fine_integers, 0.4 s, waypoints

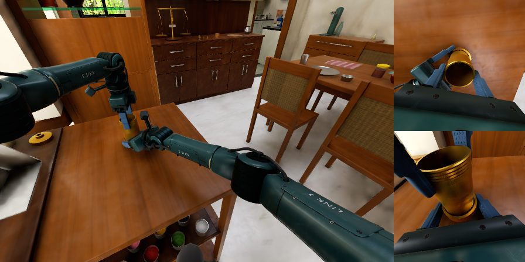R 636 236 15, 57 69 -45, 78 -63 1, 76. L 640 239 99, 0 0 -100, 99 12 0, 62. Base. Camera 116 -3 443, 79 -3 -61, -3 -100 0
63608,23647,1520,-21155,-10161,-13152,7573,63952,23871,9855,20779,23531,41,6186,0,0,0

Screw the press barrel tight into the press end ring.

63584,23674,1519,-21131,-10143,-13148,6594,63940,23887,9827,23799,20466,33,5174,-4,4,0
